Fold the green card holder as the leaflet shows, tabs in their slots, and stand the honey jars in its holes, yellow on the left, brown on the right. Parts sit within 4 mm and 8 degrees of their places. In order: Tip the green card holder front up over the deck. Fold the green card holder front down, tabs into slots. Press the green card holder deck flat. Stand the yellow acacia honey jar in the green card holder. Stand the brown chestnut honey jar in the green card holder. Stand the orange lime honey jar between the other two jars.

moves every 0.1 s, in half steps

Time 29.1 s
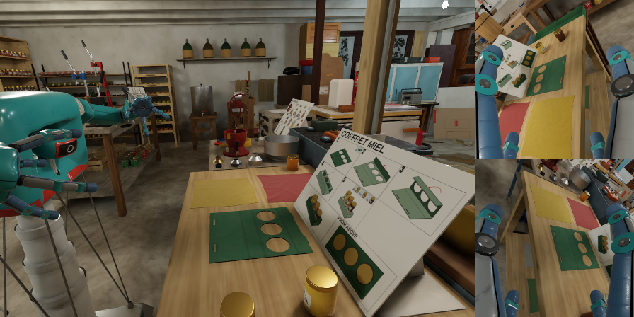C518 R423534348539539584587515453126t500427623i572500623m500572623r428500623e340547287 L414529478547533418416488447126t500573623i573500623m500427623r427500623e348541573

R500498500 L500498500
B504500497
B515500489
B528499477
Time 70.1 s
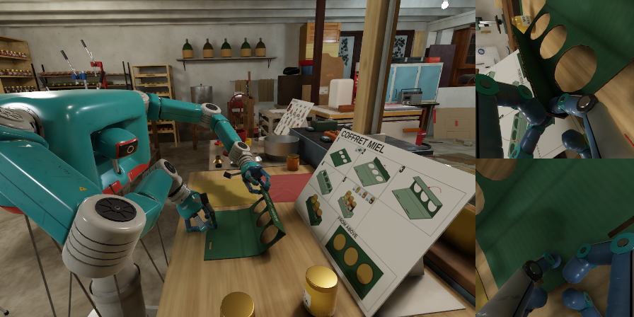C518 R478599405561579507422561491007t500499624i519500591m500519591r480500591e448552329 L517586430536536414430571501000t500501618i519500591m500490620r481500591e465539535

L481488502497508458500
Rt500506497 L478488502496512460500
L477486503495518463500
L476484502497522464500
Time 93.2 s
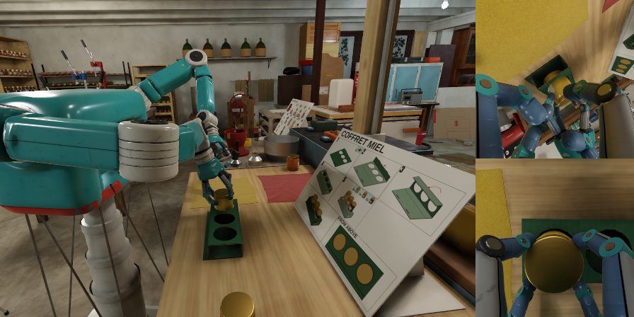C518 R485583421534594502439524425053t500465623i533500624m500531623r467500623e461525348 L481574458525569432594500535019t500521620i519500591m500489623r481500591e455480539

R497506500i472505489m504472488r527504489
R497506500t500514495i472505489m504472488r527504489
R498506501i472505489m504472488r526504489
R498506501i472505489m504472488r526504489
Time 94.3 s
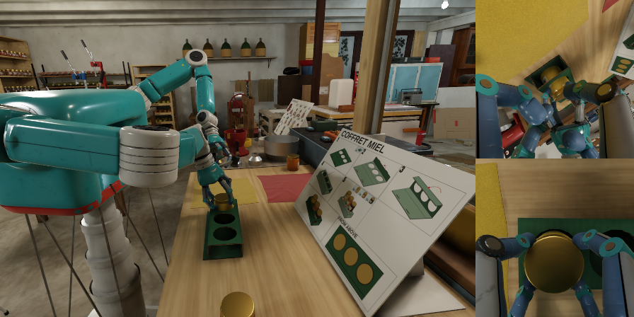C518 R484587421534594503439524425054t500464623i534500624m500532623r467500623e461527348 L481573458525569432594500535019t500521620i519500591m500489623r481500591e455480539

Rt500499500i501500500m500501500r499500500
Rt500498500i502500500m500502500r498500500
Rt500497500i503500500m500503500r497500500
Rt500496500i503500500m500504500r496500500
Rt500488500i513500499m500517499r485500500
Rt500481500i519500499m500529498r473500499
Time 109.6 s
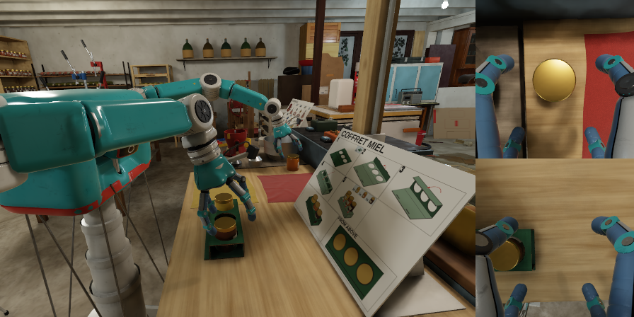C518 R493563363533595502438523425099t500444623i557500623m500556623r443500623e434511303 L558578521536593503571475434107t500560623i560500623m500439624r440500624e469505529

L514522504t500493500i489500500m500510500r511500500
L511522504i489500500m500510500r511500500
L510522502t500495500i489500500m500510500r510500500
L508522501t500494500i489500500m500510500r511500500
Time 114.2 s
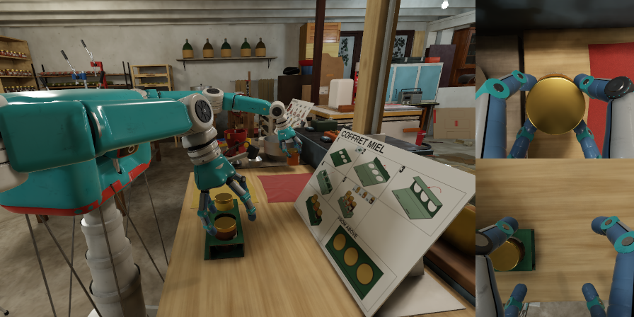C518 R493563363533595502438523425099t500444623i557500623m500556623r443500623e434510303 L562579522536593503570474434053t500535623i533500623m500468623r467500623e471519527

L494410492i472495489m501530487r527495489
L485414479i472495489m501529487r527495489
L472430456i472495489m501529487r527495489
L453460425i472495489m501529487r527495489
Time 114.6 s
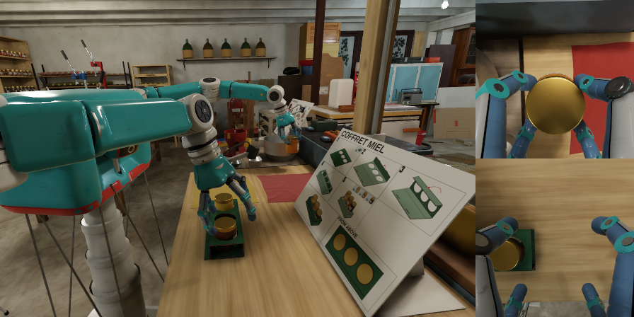C518 R493563363533595502438523425099t500444623i557500623m500556623r443500623e434510303 L558563515537593503570474434053t500535623i534500623m500469623r467500623e469508531

L438486404i472495489m501529487r527495489e483468527
L433496395i472495489m501529487r527495489
L433494392498500501500i472495489m501529487r527495489
L432496393i472495489m501529487r527495489
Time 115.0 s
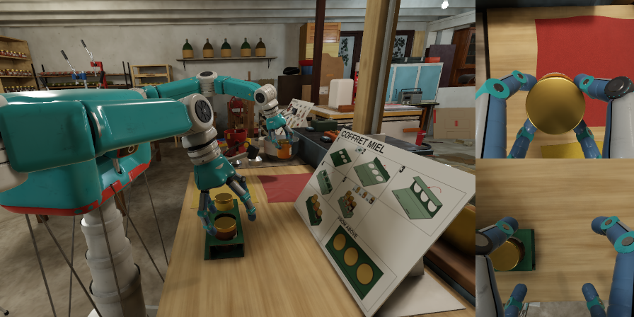C518 R493563363533595502438523425099t500444623i557500623m500556623r443500623e434510303 L544563492536593503570475434053t500535623i533500623m500469623r467500623e466502534

L433496395t500485495i472495489m501529487r527495489
L433496395i472495489m501529487r527495489
L432494393500500503500i472495489m501529487r527495489
L433494395i472495489m501530487r527494490
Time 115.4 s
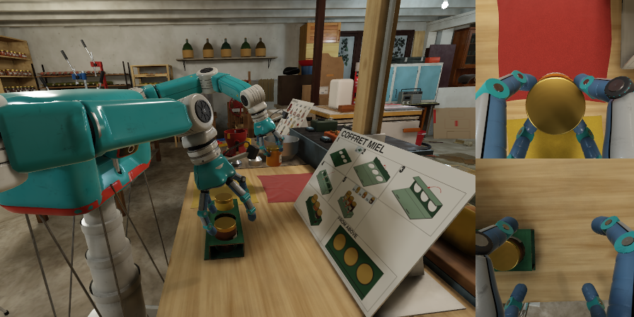C518 R493563363533595502438523425099t500444623i557500623m500556623r443500623e434510303 L529563469535594503571476434053t500535623i533500623m500469623r467500623e468498527

L433496395i472494489m501530487r527494490e513484443
L433496395498500501500i472494489m501530487r527494490e513484436
L433494395i471494489m501529487r527494489
L433494395i471494489m501529487r527494489
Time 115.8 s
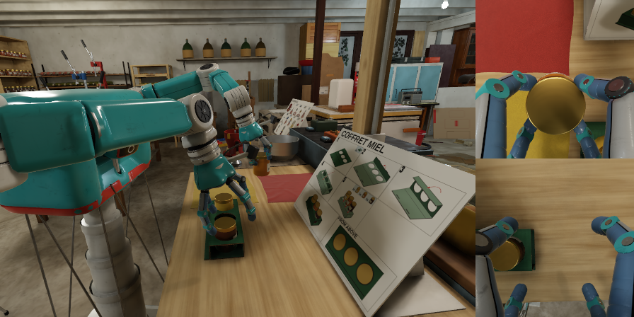C518 R493563363533595502438523425099t500444623i557500623m500556623r443500623e434510303 L515563446535594503571476434053t500535623i533500623m500469623r467500623e471495513

L430496394i472494489m501529487r527494489
L432496396i473494489m501529487r527494489
L433496395498500501500i473494489m501529487r527494489
L433496395i472494489m501529487r527494489
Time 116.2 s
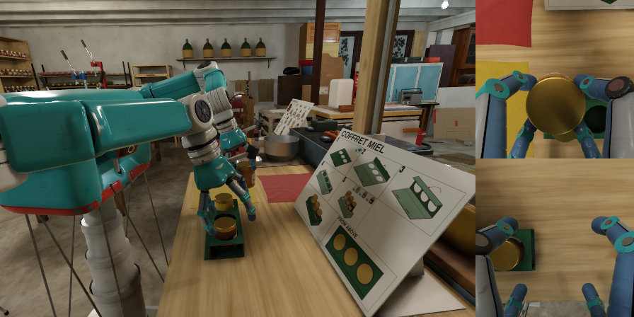C518 R493563363533595502438523425099t500444623i557500623m500556623r443500623e434510303 L500563423534594503571476434053t500535623i533500623m500469623r467500623e472495494

L432496396i473494489m502529487r527494489
L434498399i473494490m502529487r527494490
L444510414i473494490m502529487r527494490
L465532446i472494490m502530487r527494490
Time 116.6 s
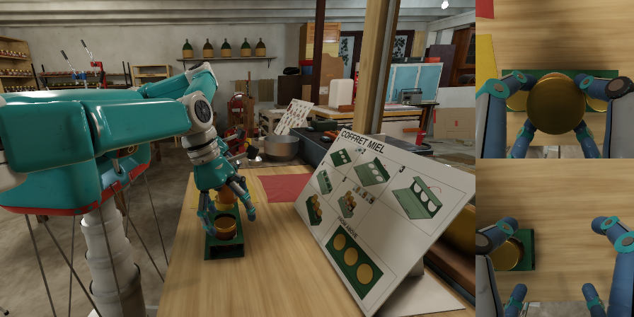C518 R493563363533594502438523425099t500444623i557500623m500556623r443500623e434510303 L487566403534594503571476434053t500535623i533500623m500469623r467500623e468497474

L483548475i472494490m502530487r527494490
L493548495i472494490m502529487r527494490
L497534500i472494489m502529487r527493489
L497514500i472493489m502530487r527493490
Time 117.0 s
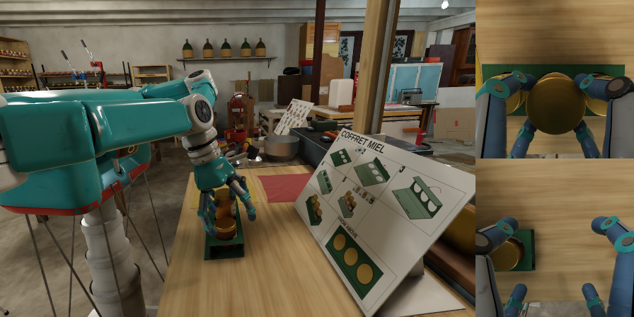C518 R493563363533595502438523425099t500444623i557500623m500556623r443500623e434511303 L486575402534594503571476434053t500535623i533500623m500469623r467500623e468503470

L498500501t500486495i472493489m502530486r527493489
Li472493490m502529487r527493490
Li472493489m502529487r527493490
L497496503t500486496i472493489m502530487r526493490
L495498504i472493489m502530486r526493490
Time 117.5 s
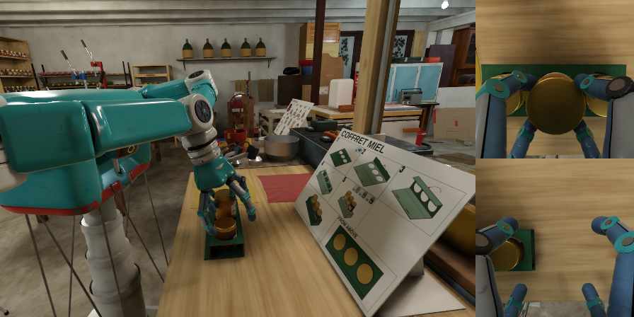C518 R493563363533595502438523425099t500444623i557500623m500556623r443500623e434510303 L486576402534594502571476434053t500535622i533500623m500469623r467500623e468503470

L494502505i472493489m502530486r526493489e499494498
L494506502i472493489m502529487r526493490
L496504501i472493489m502529487r526493490
L496506501i472493489m502530487r526493490
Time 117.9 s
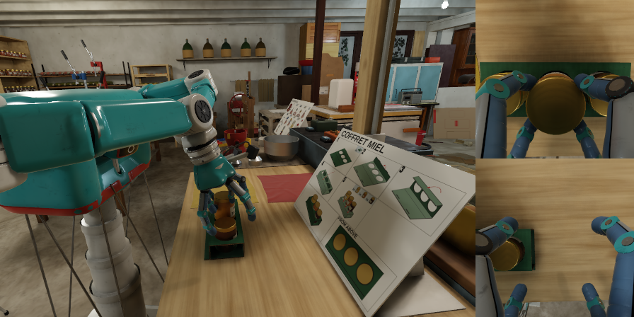C518 R493563363533595502438523425099t500444623i557500623m500556623r443500623e434510303 L486578403534594502571476434053t500536622i533500623m500469623r467500623e468503470

L498506501i472493489m502530486r526493490
L498508501i472493489m502530487r526493490
L497506500i472493489m502529487r526493490
L497506500i472493489m502529487r526493490
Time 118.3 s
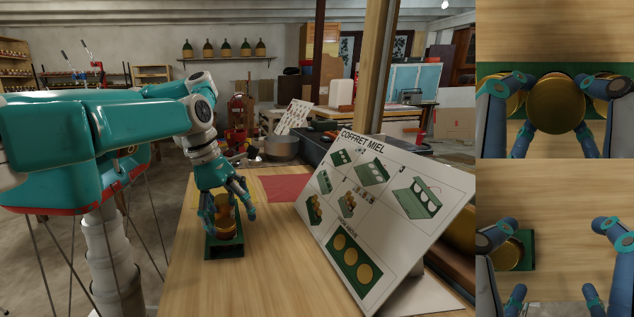C518 R493563363533595502438523425099t500444623i557500623m500556623r443500623e434510303 L486580403534594503571476434053t500536622i533500623m500469623r467500623e468504470

L498506501i472493489m502530487r526493490
L498506501i472493489m502530487r526492490
L497506500i472493489m502530487r526492490
L497506500500500500500i472492489m502529487r526492490
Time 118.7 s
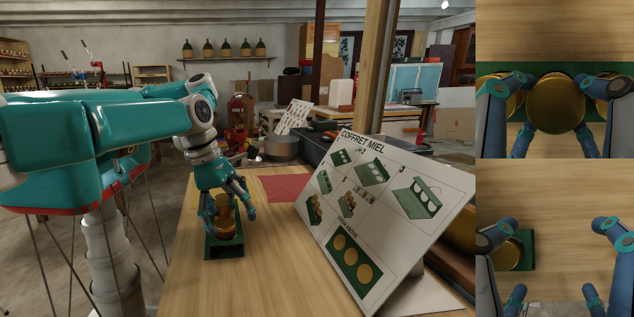C518 R493563363533595502438523425099t500444623i557500623m500556623r443500623e434510303 L486582403534594502571476434053t500536622i533500623m500469623r467500623e468506469

L497506500i472492489m502529487r526492490
L497506500t500487496i472492489m502529487r526492490
L497506500i472492489m502530486r526492490
L497506500i472492489m502530486r526492490
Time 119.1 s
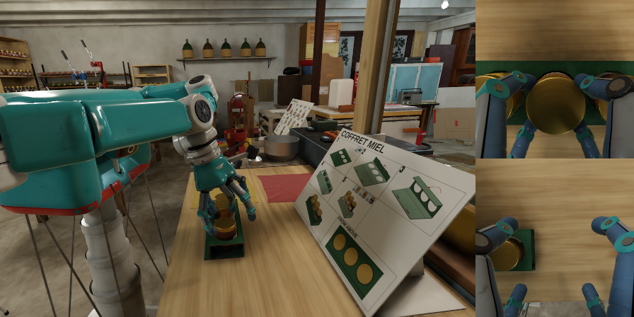C518 R493563363533595502438523425099t500444623i557500623m500556623r443500623e434510303 L486585403534594503571476434053t500536622i533500623m500469623r467500623e468507469

L498508501i472492489m502530486r526492490
L498508501i472492489m502529487r526492490
L496506501i472492489m502529487r526492490
L496504501i472492489m502530486r526492490
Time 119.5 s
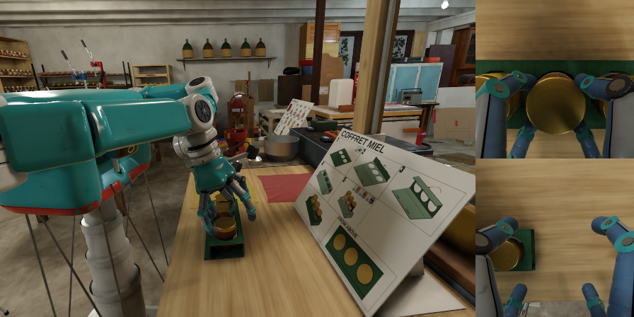C518 R493563363533595502438523425099t500444623i557500623m500556623r443500623e434510303 L485587403534594503571476434053t500536622i533500623m500469623r467500623e468509469

L497504500i472492489m502530486r526492490
Li472492489m502530486r526492490
Li472492489m502529487r526492490
Li473492490m502529487r526492490
Li472492490m502529487r526492490
L497500500t500492498i482495495m501519493r516495495
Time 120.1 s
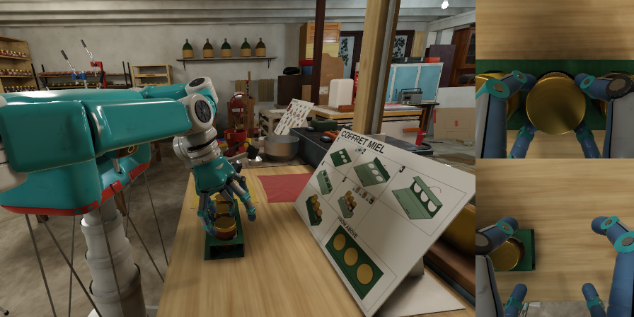C518 R493563363533595502438523425099t500444623i557500623m500556623r443500623e434510303 L485588403534594503571476434053t500536622i533500623m500469623r467500623e468509468

Lt500499500i497499500m500503500r503499500
Lt500501500i501500500m500499500r499500500
Lt500502500i502500500m500498500r497500500
Lt500503500i503500500m500496500r496500500
Lt500506500i507500500m500491500r491500500
Lt500514500i515500499m500479499r481500499
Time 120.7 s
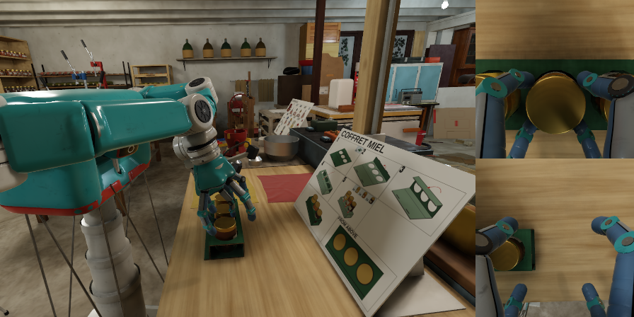C518 R493563363533595502438523425099t500444623i557500623m500556623r443500623e434511303 L485588403534594503571476434060t500540623i538500624m500466623r465500623e468509468

Lt500518500i519500499m500469498r471500498
Lt500513500m500468497r470500497
Li509500500m500471496r473500497
Lm500476496r480500497
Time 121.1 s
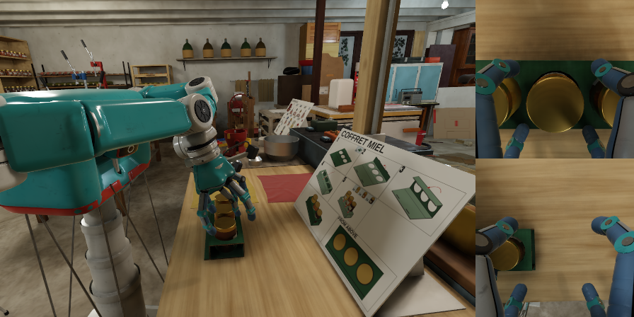C518 R493563363533594502438523425099t500444623i557500623m500556623r443500623e434510303 L486587402534594502571476434096t500556623i555500623m500446622r438500622e468509468

Lm500479496r497500500
L495506504m500481496r509500502
Lm500505502r512500503
L500494500m500514504r509500502
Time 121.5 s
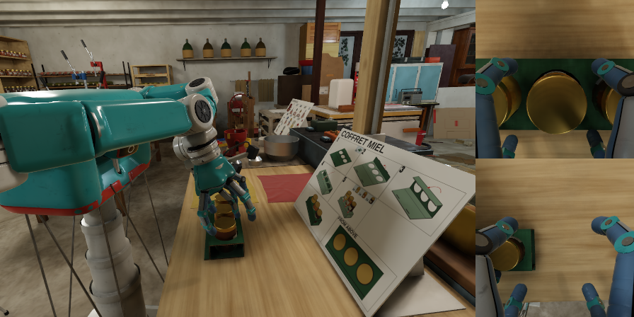C518 R493563363533595502438523425099t500444623i557500623m500556623r443500623e434511303 L485588403534594503571476434116t500557623i557500623m500427619r437500622e468509468

L500492500m500515504r507500501
L501488502m500510502r507500501
L501484502r507500501
L500474500m500504501r507500501
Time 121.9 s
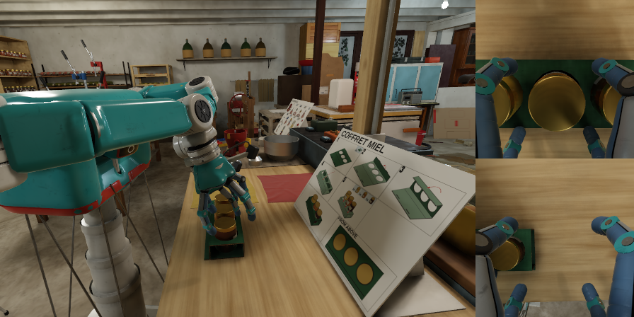C518 R493563363533594502438523425099t500444623i557500623m500556623r443500623e434510303 L486586403534594503571476434102t500557623i557500623m500442623r443500623e468508469

L497458500m500502500r501500500
L497440505m500501500r499500500
L499424518
L500428538r498500500
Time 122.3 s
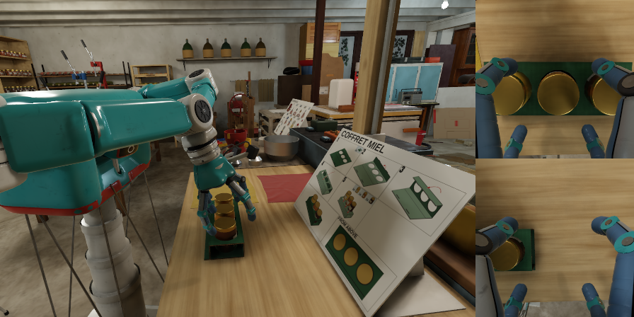C518 R493563363533594502438523425099t500444623i557500623m500556623r443500623e434510303 L485574405534594503571476434100t500557623i557500623m500444623r445500623e468501472

L501452568
L500474590
L502482598
L503484596
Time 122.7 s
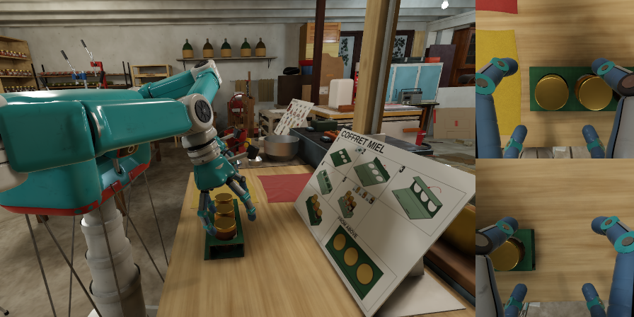C518 R493563363533595502438523425099t500444623i557500623m500556623r443500623e434511303 L486567422534594502571476434100t500557623i557500623m500444623r444500623e471494490

L501486594
L502486586
L501488566
L500492541e493490536
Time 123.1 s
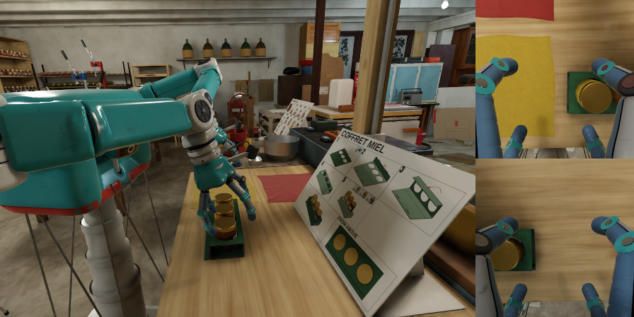C518 R493563363533595502438523425099t500444623i557500623m500556623r443500623e434510303 L487564440534594502571476434100t500557623i557500623m500444623r444500623e471491508

L499496518e494488515
L498496504e498496501
hold
hold
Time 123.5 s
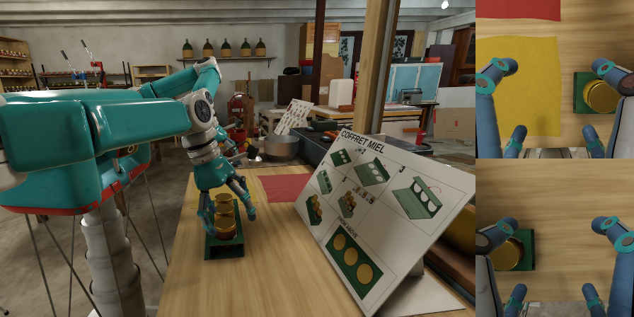C518 R493563363533594502438523425099t500444623i557500623m500556623r443500623e434510303 L487564442534594502571476434100t500557623i557500623m500444623r444500623e470489510

hold
hold
hold
hold
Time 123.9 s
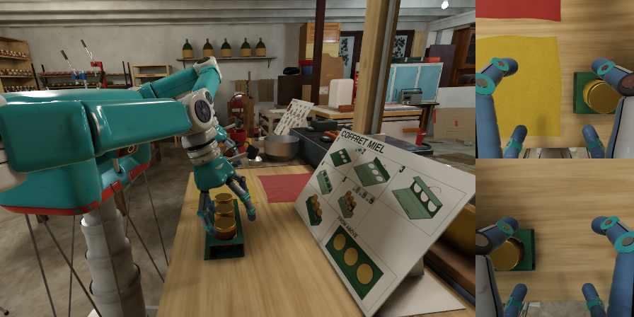C518 R493563363533595502438523425099t500444623i557500623m500556623r443500623e434510303 L487564442534594503571476434100t500557623i557500623m500444623r444500623e470489509

hold
hold
hold
hold
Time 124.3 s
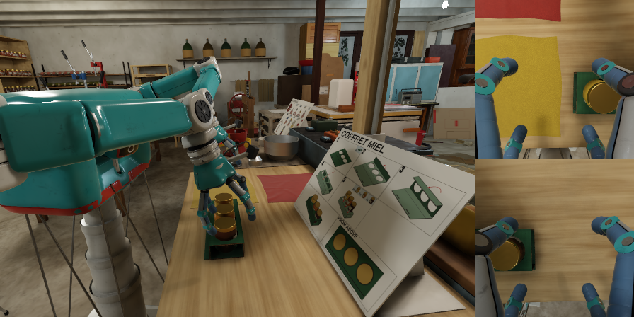C518 R493563363533595502438523425099t500444623i557500623m500556623r443500623e434510303 L487564442534594503571476434100t500557623i557500623m500444623r444500623e470489509

done
